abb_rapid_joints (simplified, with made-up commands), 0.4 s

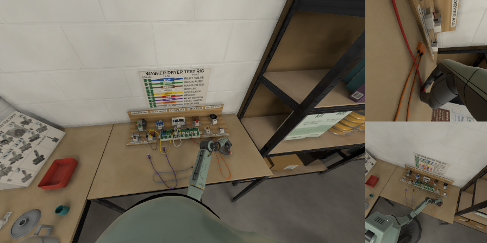R joints 37 12 91 -41 -62 -9, 452 -476 836, -43 -58 -69, 79 -61 2, 2, tips 20 41 147, 21 72 149, 8 53 80, -13 49 72. Torso joints 645. Base. Head -17 46. Camera 107 -23 1627, 67 -20 -72, -29 -96 0
MoveAbsJ [37.3,11.6,91.1,-41.2,-61.8,-9.1], v10, fine, tool0;
g_MoveTo 1.9;
Set_thumb [20.0,41.4,147.1];
Set_index [21.5,72.2,148.7];
Set_middle [8.0,52.6,80.3];
Set_ring [-13.5,49.2,71.6];
Set_torso [645.4];
Set_base [0.0,0.0,0.0];
Set_head [-17.0,45.8];

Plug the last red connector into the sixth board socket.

MoveAbsJ [36.4,11.1,94.6,-40.7,-64.7,-10.6], v50, fine, tool0;
g_MoveTo 0.0;
Set_thumb [20.8,53.2,143.2];
Set_index [23.4,61.1,144.9];
Set_middle [8.1,53.1,76.6];
Set_ring [-13.5,50.7,67.7];
